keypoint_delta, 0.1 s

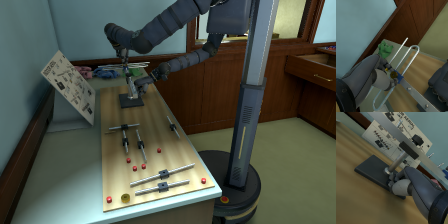R -178 507 1152, -34 94 -11, -90 -35 -25, 0, tips 34 67 99, 20 42 63, 5 40 64, -10 37 58, -22 37 54. L -251 346 1271, 0 100 0, -16 0 -99, 11, tips 16 -29 124, 15 -66 125, 6 -44 65, -9 -41 58, -22 -41 53. Base. Camera 1298, 0 46 89, 100 1 0

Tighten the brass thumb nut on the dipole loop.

R501514501503500505502501505t498491508i500499501m500500500r500500500l500500501 L499501499515500497485500503t500503500i500498500m500500500r500500500l500500500 B500500500
